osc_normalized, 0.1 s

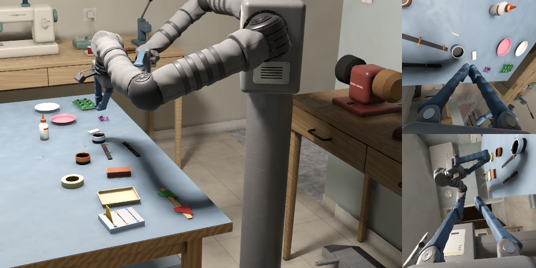R 450 -153 209, 0 100 1, 0 1 -100, 30. L 560 -2 128, 20 -39 -90, 54 -72 43, 0. Camera 171 1908 765, 3 -93 -36, -100 -3 2

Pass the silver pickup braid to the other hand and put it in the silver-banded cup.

[0.000, 0.000, 0.000, 0.000, 0.000, 0.000, 0.52, 0.014, 0.002, -0.061, 0.049, 0.014, 0.025, 1.00]
